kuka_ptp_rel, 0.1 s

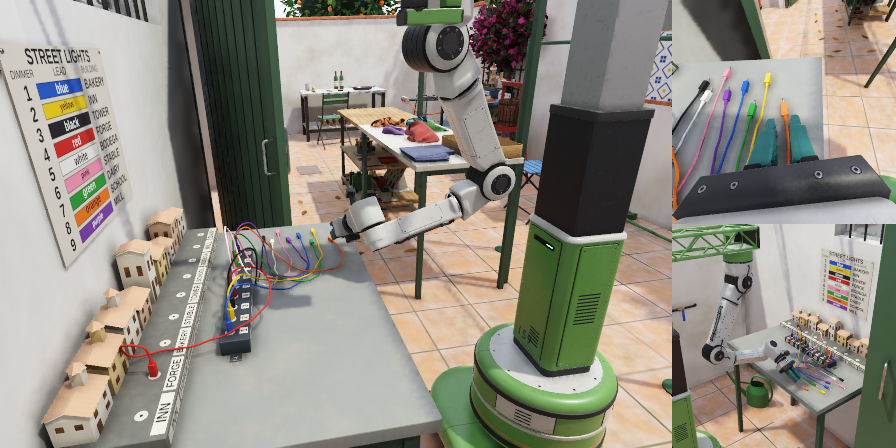R joints -11 -36 7 110 -54 -72 -83, 522 -226 49, 23 -78 -58, -96 -28 0, 21. Torso joints 591. Base. Camera 681 929 562, -12 -92 -38, -99 14 -3

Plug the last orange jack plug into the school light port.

PTP_REL {A1 -0.21, A2 0.34, A3 1.44, A4 -0.83, A5 0.60, A6 1.22, A7 -0.36}
